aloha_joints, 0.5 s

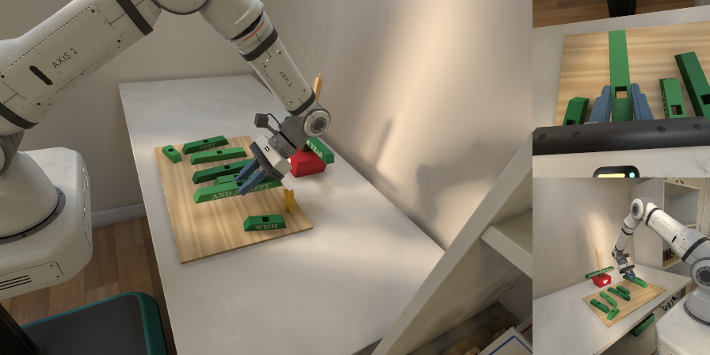R joints 5 49 90 -2 86 -2, 498 -46 71, -70 3 -71, 4 100 0, 26. Torso joints 481. Base. Camera 276 -553 529, 39 69 -61, 90 -43 9
[0.088, 0.855, 1.573, -0.034, 1.493, -0.029, 0.23, 0.481, 0.000, 0.000, 0.000]

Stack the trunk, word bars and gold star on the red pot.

[0.133, 0.748, 1.475, 0.235, 1.670, 0.265, 0.01, 0.481, 0.000, 0.000, 0.000]
